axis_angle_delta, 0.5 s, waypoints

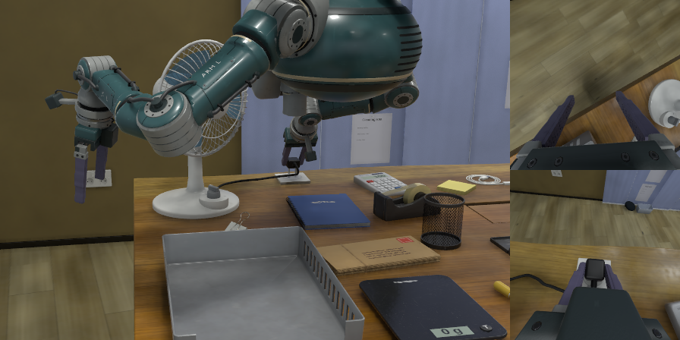R 332 -375 55, 49 -49 -72, -71 -70 0, 35. L 361 309 153, 29 -11 -95, 38 -90 22, 80. Camera -580 1114 519, 55 -79 -27, -82 -57 0

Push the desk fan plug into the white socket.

right position: -0.1 0.1 -1.7; rotation: -0.76 -0.36 0.54 0.6; gripper: 0.0
left position: 0.0 0.0 0.0
